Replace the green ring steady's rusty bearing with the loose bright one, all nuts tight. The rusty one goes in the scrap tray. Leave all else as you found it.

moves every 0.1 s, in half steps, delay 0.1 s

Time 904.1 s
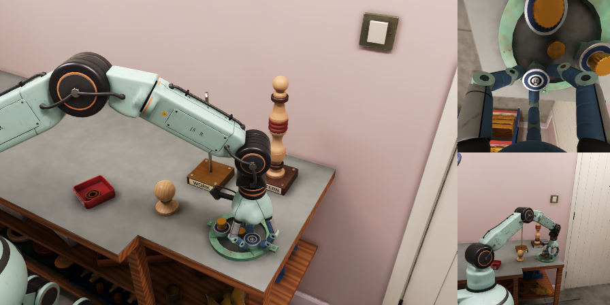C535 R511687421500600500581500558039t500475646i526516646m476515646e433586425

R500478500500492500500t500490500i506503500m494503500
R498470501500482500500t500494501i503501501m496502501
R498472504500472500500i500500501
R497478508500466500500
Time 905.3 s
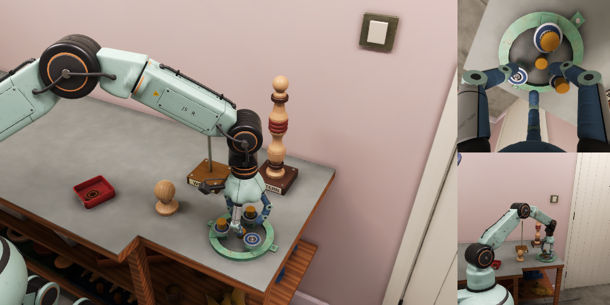C535 R507680430500600500536500593052t500466646i529517647m470518647e428579429

R493520511
R498514504
hold
hold
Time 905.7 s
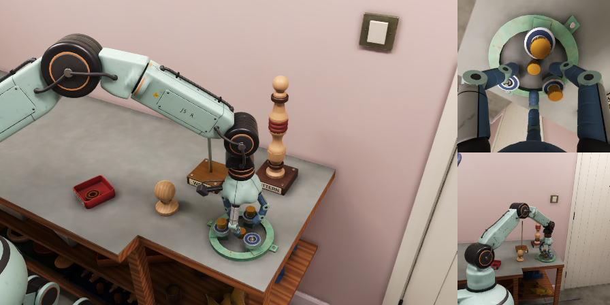C535 R506683432500600500535500594052t500466646i529517647m470518647e428580431

R499500498
R499502498t500504500i496497500m505497500
R500512500
R498522501t500502500i499499500m502499499
R498528501t500507498i491495497m509494497
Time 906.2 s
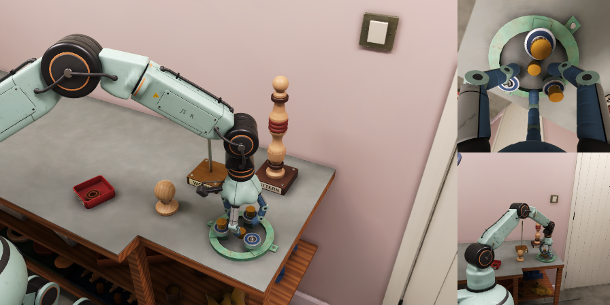C535 R505685432500600500535500594044t500470646i526515647m474515647e429581431

R499528498t500500501i499500500m501499500
R499522498t500505498i492496497m508495497
R500516500t500499501i502502501m497502501
Rm497502501
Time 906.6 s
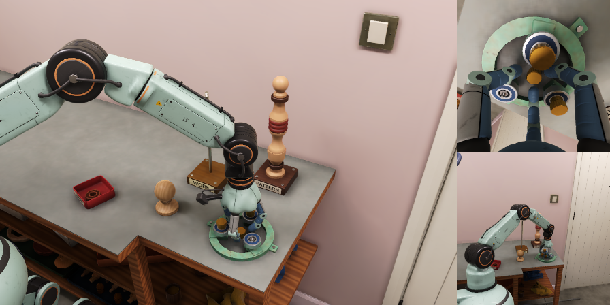C535 R505690432500600500535500594036t500472646i522513645m478513645e430583431

Rt500498501i504502502
R500500500
hold
Rt500505500i496497500m504498500
hold
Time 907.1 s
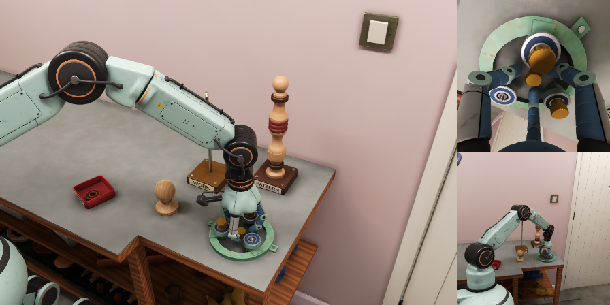C535 R505691432500600500535500594040t500472646i524514647m476514646e430583431

Rt500505500i495497500m504498500
Rt500505500i495498500m504498500
Rt500504500i495498500m504498500
Rt500505500i495497500m504497500
